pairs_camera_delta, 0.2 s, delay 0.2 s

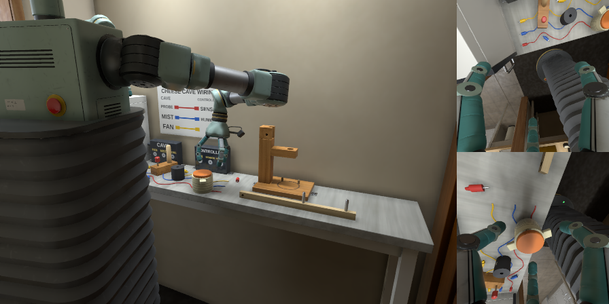R -54 31 1078, -13 99 12, -63 1 -78, 99, tips 0 -58 147, 50 28 147, -50 28 147. L -469 -236 1107, 0 96 28, 98 5 -18, 142, tips 0 82 147, 71 -41 147, -71 -41 147. Base. Camera 1296, -1 -96 -28

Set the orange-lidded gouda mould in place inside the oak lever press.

R: position x=-43 y=+11 z=+9 rotation rx=+0.2 ry=-13.9 rz=-3.7 grip=+1 thumb thumb_x=+0 thumb_y=+0 thumb_z=+0 index index_x=+0 index_y=+0 index_z=+0 middle middle_x=+0 middle_y=+0 middle_z=+0 | L: position x=+0 y=+0 z=+0 rotation rx=+0.1 ry=+0.0 rz=-0.1 | base forward=+0 left=+0 turn_left=+0.0
